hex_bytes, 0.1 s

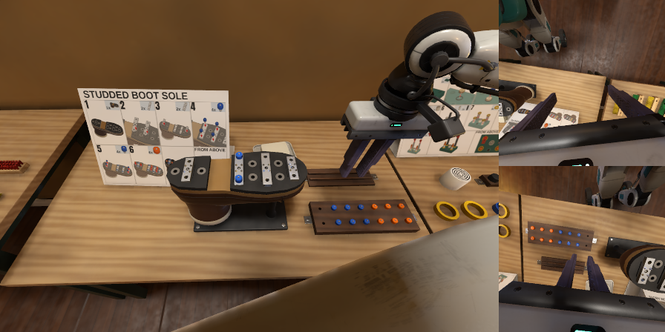R 231 370 278, 0 100 0, -100 0 -2, 26. L -453 217 88, 0 100 0, -95 0 -31, 128. Base. Head -18 52. Camera 1306, 0 79 62, 100 0 0

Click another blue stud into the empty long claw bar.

7F87CA92D800800800CB2800800800800800800000800800800800800
